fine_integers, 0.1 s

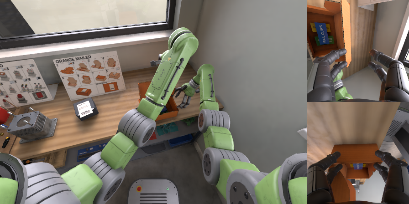R 607 -165 931, -13 50 -86, -97 -25 0, 84, tips 18 -50 147, 18 50 147, -18 50 147, -18 -50 146. L 629 -59 1173, 57 15 -81, 78 20 59, 56, tips 18 36 146, 18 -36 147, -18 -35 147, -18 36 146. Base. Head 0 52. Camera 106 0 1561, 62 0 -79, 0 -100 0
60724,-16517,93115,-21704,16902,5986,8386,1797,-4995,14665,1842,4990,14691,-1842,5004,14679,-1842,-5003,14638,62912,-5871,117285,16402,21105,6886,5566,1848,3609,14637,1842,-3557,14663,-1842,-3541,14651,-1842,3560,14647,0,0,0,-20,9059

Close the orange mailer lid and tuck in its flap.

60496,-16542,91919,-21765,16917,5757,8409,1797,-5014,14663,1842,5026,14689,-1842,4889,14783,-1842,-5063,14661,64676,-5577,116007,16542,21292,6609,5614,1844,3597,14639,1842,-3567,14661,-1842,-3570,14654,-1842,3553,14713,-4,-12,-2,-26,9058
